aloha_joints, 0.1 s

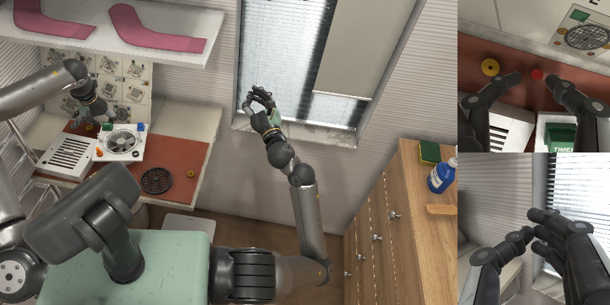R joints 19 37 9 130 -37 -32 149, 636 -261 230, 95 30 10, 30 -95 7, 0, tips 0 -8 144, 23 2 146, 0 6 147, -23 2 146. L joints 125 32 -126 84 -68 20 -128, 663 263 56, 24 0 -97, 4 -100 1, 27, tips 0 23 145, 23 -103 129, 0 -22 147, -23 -101 131. Torso joints 564. Base. Camera -184 -181 944, 63 -1 -77, 2 -100 2
[2.190, 0.566, -2.199, 1.462, -1.182, 0.353, -2.234, 0.22, 0.000, 0.023, 0.145, 0.023, -0.103, 0.129, 0.000, -0.022, 0.147, -0.023, -0.101, 0.131, 0.327, 0.645, 0.163, 2.261, -0.652, -0.562, 2.599, 0.00, 0.000, -0.008, 0.144, 0.023, 0.002, 0.146, 0.000, 0.006, 0.147, -0.023, 0.002, 0.146, 0.564, 0.000, 0.000, 0.000]

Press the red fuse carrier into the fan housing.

[2.191, 0.568, -2.200, 1.463, -1.179, 0.352, -2.236, 0.22, 0.000, 0.023, 0.145, 0.023, -0.102, 0.129, 0.000, -0.022, 0.147, -0.023, -0.103, 0.129, 0.327, 0.645, 0.163, 2.261, -0.652, -0.562, 2.600, 0.00, 0.000, -0.006, 0.143, 0.023, 0.002, 0.146, 0.000, 0.003, 0.145, -0.023, 0.002, 0.146, 0.564, 0.000, 0.000, 0.000]
